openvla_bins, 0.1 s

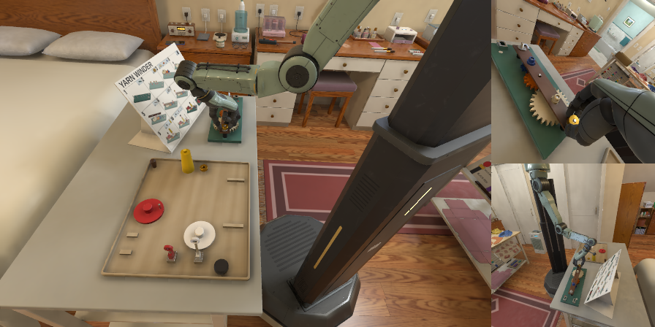R -88 -156 940, -5 71 71, 91 -27 33, 17, tips 18 38 147, 30 70 148, 9 78 149, -13 52 67. Base. Camera 630, 5 -71 -70

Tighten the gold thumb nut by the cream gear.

128 128 128 128 128 128 9 126 122 130 128 130 128 128 133 130 128 128 128 128 128 128
